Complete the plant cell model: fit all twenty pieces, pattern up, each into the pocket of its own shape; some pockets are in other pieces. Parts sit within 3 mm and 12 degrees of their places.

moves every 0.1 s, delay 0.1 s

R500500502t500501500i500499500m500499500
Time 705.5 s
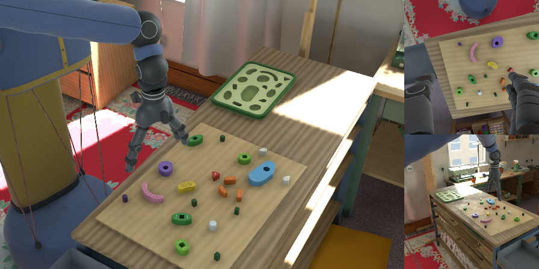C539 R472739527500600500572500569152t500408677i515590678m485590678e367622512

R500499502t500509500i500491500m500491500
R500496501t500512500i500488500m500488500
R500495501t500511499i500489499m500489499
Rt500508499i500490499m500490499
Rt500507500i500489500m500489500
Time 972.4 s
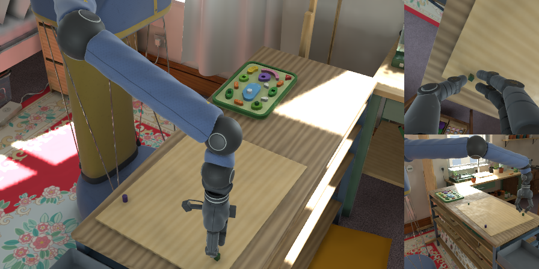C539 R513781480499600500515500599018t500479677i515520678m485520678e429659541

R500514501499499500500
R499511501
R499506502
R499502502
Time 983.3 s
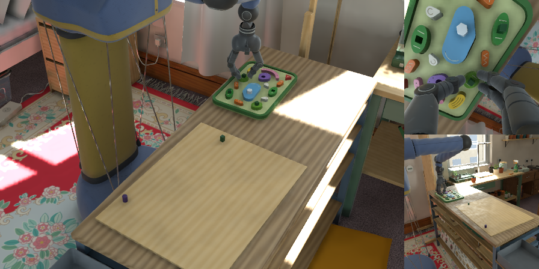C539 R543784698500600500400500508025t500476677i515520678m485525678e514656604

R500499501t500501500
R500494501
R499488501
R495484495
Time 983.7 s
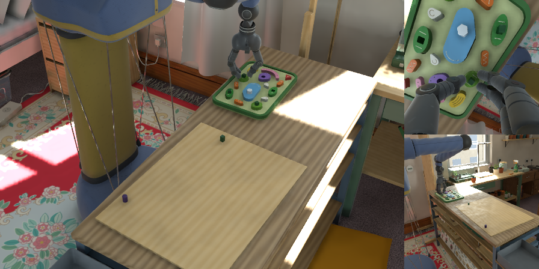C539 R544782698500600500400500508022t500477677i515521678m485522678e514656604

R490484485500501501500
R484487474500503501500
R478493466500504500500
R474497459500507500500e467488460
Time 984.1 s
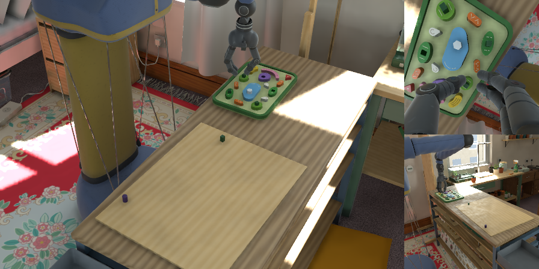C539 R539775690500600500401500510022t500477677i515521678m485522678e509651597

R470499453499510500500
R467500449499512501500
R466501446500514501500
R465501445500515500500e443493452
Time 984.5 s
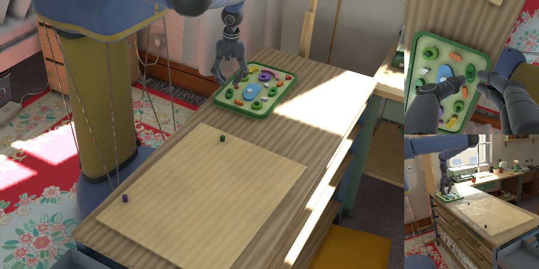C539 R526774669500600500403500526022t500477677i515521678m485522678e493649579

R464501444499515500500e441490456
R464500444499514501500e436491457
R465500445500514501500e432494461
R465500444500514501500e428493464
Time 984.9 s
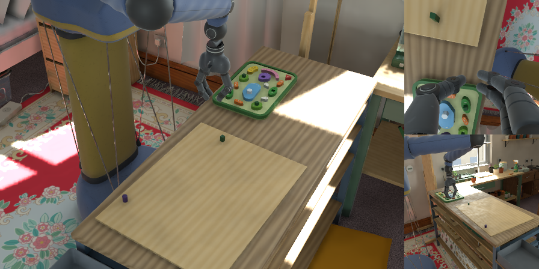C539 R511774644500600500411500546022t500477677i515521678m485522678e469648559

R465500444499514501500e427494468
R464500444499514501500e424494472
R464501445499515500500e421495476
R465501445499515500500e422496482
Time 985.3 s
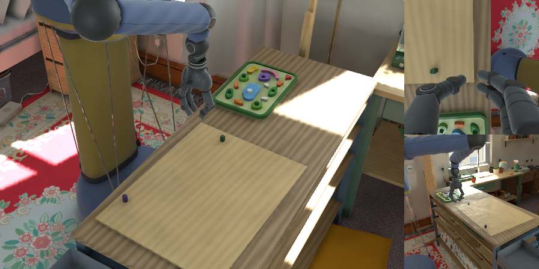C539 R496774619500600500423500564022t500477677i515521678m485522678e438648545

R465500444499514501500e422496486
R465500444499514501500e423500491
R464500444499514500500e423499496
R464500445499515500500
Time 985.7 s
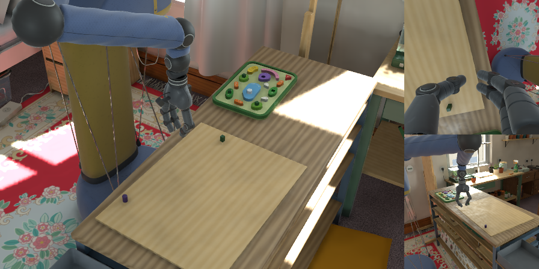C539 R481774594499600500438500579022t500477677i515521678m485522678e405648538

R465499444499515500500
R465500445499514501500e433504506
R465500445499514501500e441503509
R466500447499514500500e445503511
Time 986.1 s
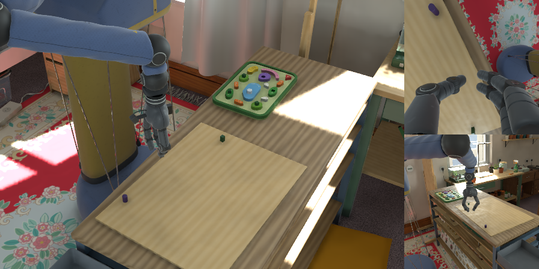C539 R467774569500600500457500590022t500477677i515521678m485522678e375651538

R468500450499513500500
R470500454499511500500
R474500459499509501500
R477500464499507501500
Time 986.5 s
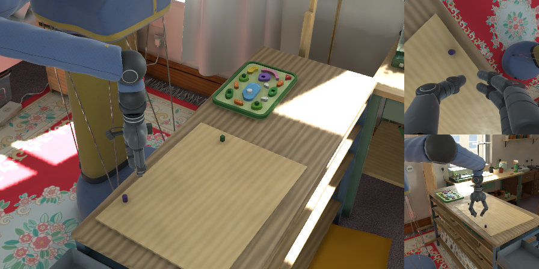C539 R453774548500600501474499597022t500477677i515521678m485522678e354653543

R481501469499504500500
R484504474498503500500e484501506
R486507480e491499504
R492508488
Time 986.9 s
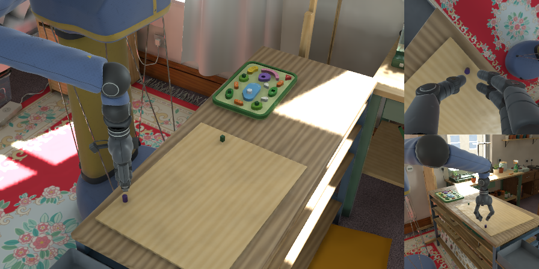C539 R446775534500600500480500598022t500477677i515521678m485522678e345656545

R496509495
R499507499
R500504501
R500502502500500500500
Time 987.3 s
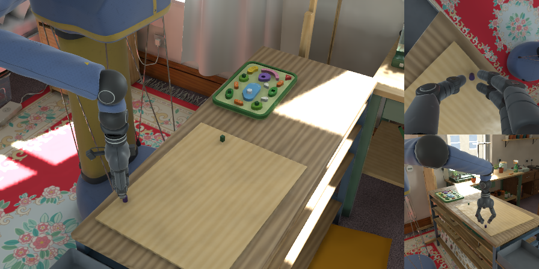C539 R444778532499600499480501598022t500477677i515521678m485522678e345656546

hold
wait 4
R501499502
hold
hold
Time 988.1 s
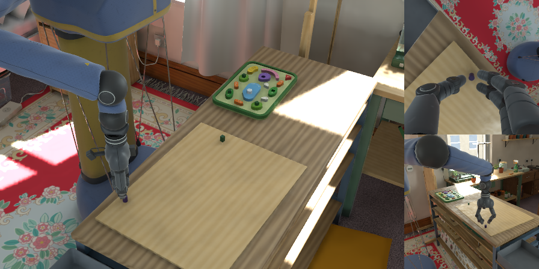C539 R444779532499600500480500598022t500477677i515521678m485522678e345656545

R500501501
R499506501
R499512501
R499515501
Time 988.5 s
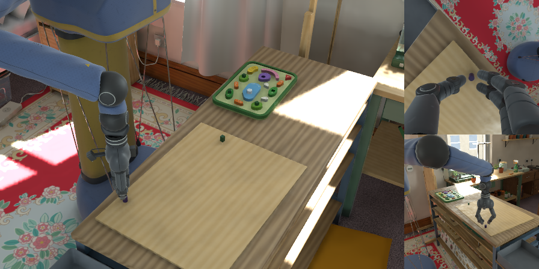C539 R444780532499600500480500598022t500477677i515521678m485522678e345656545

R500515501
R500511501500500499500
R499507501
R499504502
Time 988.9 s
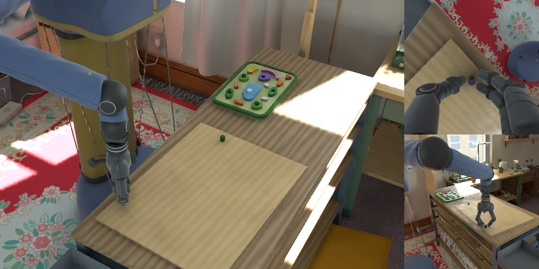C539 R444786532500600500480500598022t500477677i515521678m485522678e347658545

hold
hold
R500500501
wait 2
Rt500505500i500495500m500495500
hold
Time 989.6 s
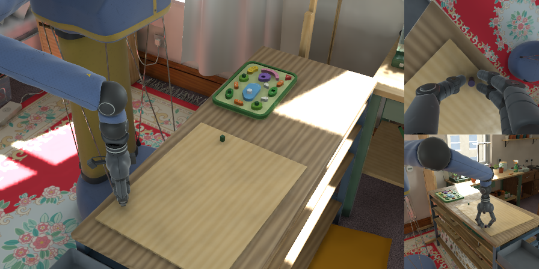C539 R444787532500600500480500598022t500477677i515521678m485522678e346658545

Rt500505500m500495500
Rt500505500i500495500m500495500
Rt500505500i500495500m500495500
Rt500505500m500495500
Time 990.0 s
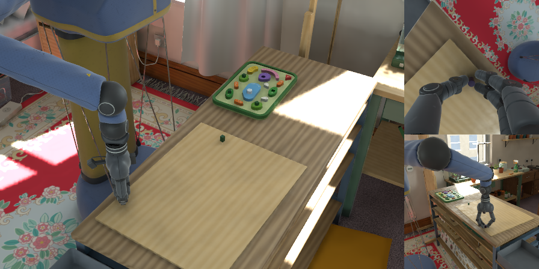C539 R444787532500600500480500598011t500483677i515516678m485516678e346658545

Rt500500499i500495500m500500499
Rt500499499i500495500m500500499
Ri500495500
Rt500504499i500500499m500497499
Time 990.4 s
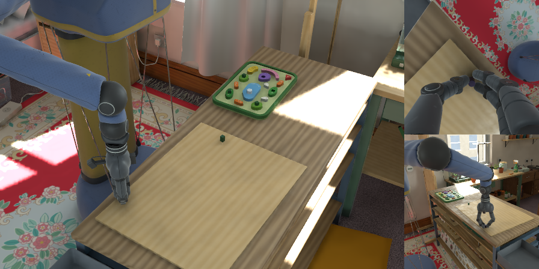C539 R444787532500600500480500598007t500483677i515510678m485516678e346658545

Rt500507498i500499499m500495499
Rt500507498i500499499m500494499
Rm500494498
Rm500493498
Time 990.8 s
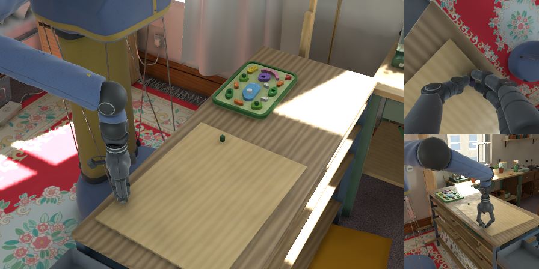C539 R444787532500600500480500598004t500486676i515508677m485516679e346658545

Rt500504499
hold
hold
R500492501
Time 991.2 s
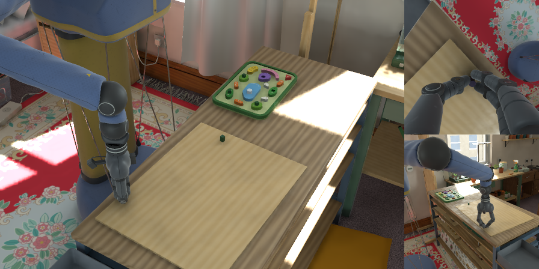C539 R444787532500600500480500598003t500486676i515507677m485516679e346658545

R501484502
R504477507
R509475514
R517480525e509489497
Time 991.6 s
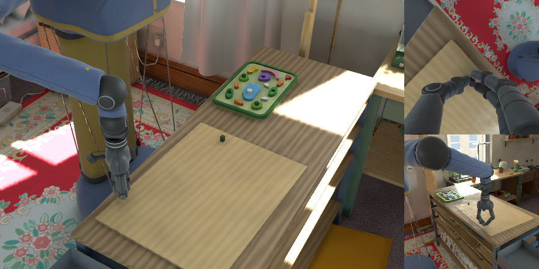C539 R445781533500600500480500598003t500486676i515507677m485516679e345657545

R524488534e520487493
R531494543
R535498549
R538500552e544493490
